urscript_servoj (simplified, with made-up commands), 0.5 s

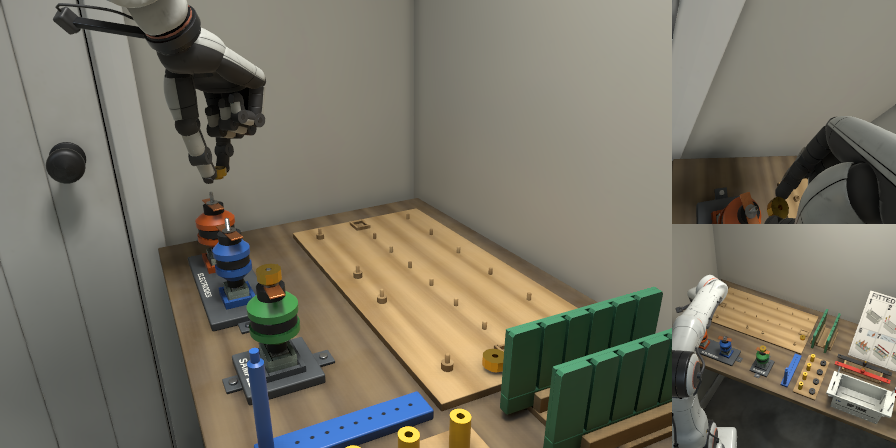R joints 5 -6 118 18 45 -61, 570 43 1023, 1 0 -100, 90 43 1, 9, tips 20 46 176, 22 89 178, 10 62 93, -14 60 83, -31 58 75. Torso joints 453. Camera 155 -610 1228, 65 66 -38, 69 -72 -5
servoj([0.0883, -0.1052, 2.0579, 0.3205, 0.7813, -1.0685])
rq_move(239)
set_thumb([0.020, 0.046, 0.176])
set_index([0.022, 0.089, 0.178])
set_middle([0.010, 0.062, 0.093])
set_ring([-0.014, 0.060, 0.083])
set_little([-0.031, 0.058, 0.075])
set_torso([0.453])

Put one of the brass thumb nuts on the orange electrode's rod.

servoj([0.0780, -0.1213, 2.1129, 0.4031, 0.7217, -1.1030])
rq_move(255)
set_thumb([0.020, 0.050, 0.175])
set_index([0.023, 0.084, 0.177])
set_middle([0.009, 0.062, 0.095])
set_ring([-0.014, 0.059, 0.084])
set_little([-0.030, 0.057, 0.076])
